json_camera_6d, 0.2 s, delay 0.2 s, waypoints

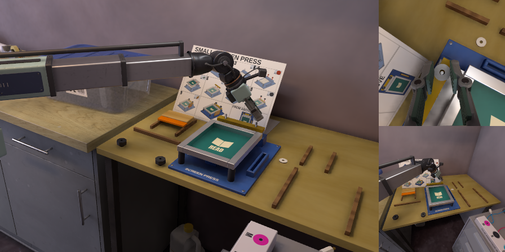R 233 -41 1264, 59 72 36, -1 45 -89, 24. Base. Camera 644, 4 -89 -45
{"arm": {"position": [0.233, -0.041, 1.264], "rotation": [0.808, -0.522, -0.274, -0.011, 0.452, -0.892], "gripper": 0.024}, "base": [0.000, 0.000, 0.000]}

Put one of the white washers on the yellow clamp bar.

{"arm": {"position": [0.233, -0.033, 1.269], "rotation": [0.807, -0.523, -0.275, -0.010, 0.453, -0.892], "gripper": 0.000}, "base": [0.000, 0.000, 0.000]}
